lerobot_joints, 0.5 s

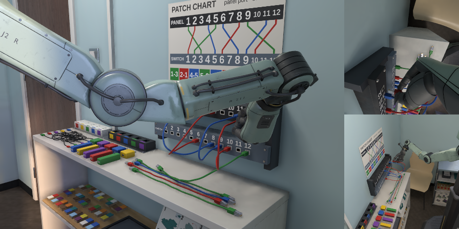R joints -35 50 53 49 -105 96, 505 557 225, -66 74 -10, 5 -9 -99, 0, tips 19 41 149, 22 67 150, 8 54 78, -14 50 70. Torso joints 645. Base. Camera 698 -254 411, -45 87 -20, 89 45 0
{"j1.pos": -34.7, "j2.pos": 50.5, "j3.pos": 52.7, "j4.pos": 48.7, "j5.pos": -105.1, "j6.pos": 96.2, "grip.pos": 0, "thumb_x.pos": 19.5, "thumb_y.pos": 41.3, "thumb_z.pos": 148.8, "index_x.pos": 21.9, "index_y.pos": 67.2, "index_z.pos": 150.2, "middle_x.pos": 8.5, "middle_y.pos": 53.8, "middle_z.pos": 77.9, "ring_x.pos": -13.7, "ring_y.pos": 50.5, "ring_z.pos": 69.7, "t1.pos": 644.9, "forward.pos": 0.0, "left.pos": 0.0, "turn_left.pos": 0.0}

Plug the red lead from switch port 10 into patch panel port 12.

{"j1.pos": -35.3, "j2.pos": 54.9, "j3.pos": 43.9, "j4.pos": 47.9, "j5.pos": -104.6, "j6.pos": 97.1, "grip.pos": 0, "thumb_x.pos": 20.3, "thumb_y.pos": 47.8, "thumb_z.pos": 147.3, "index_x.pos": 22.9, "index_y.pos": 61.7, "index_z.pos": 148.2, "middle_x.pos": 8.5, "middle_y.pos": 53.3, "middle_z.pos": 78.4, "ring_x.pos": -13.7, "ring_y.pos": 50.9, "ring_z.pos": 69.3, "t1.pos": 644.8, "forward.pos": 0.0, "left.pos": 0.0, "turn_left.pos": 0.0}
